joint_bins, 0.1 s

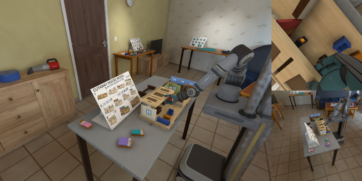R joints -91 40 -39 124 -98 22 -23, 438 253 128, 100 1 -1, -1 0 -100, 10, tips 14 28 104, 21 51 105, 5 50 105. Torso joints 577. Base. Camera 112 1105 637, 51 -73 -46, -81 -58 2

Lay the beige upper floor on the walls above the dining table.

128 129 128 127 129 128 127 0 128 128 128 128 128 128 128 128 128 128 128 128 128
